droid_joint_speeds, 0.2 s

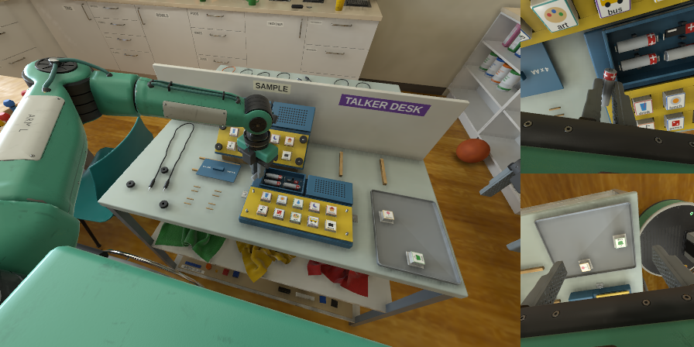R joints 102 76 -89 124 -81 98 -42, 440 -373 212, -1 0 -100, -100 0 1, 110. L joints 95 37 -105 108 90 -77 47, 542 139 73, 0 0 -100, -41 -91 0, 13. Torso joints 581. Base. Camera 130 19 569, 63 17 -76, 26 -97 0

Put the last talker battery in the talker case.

[0.00, 0.00, 0.00, 0.00, 0.00, 0.00, 0.00, 0.00, -0.07, -0.35, 0.09, -0.26, 0.03, -0.06, -1.28, 0.92, 0.000, 0.000, 0.000, 0.00]
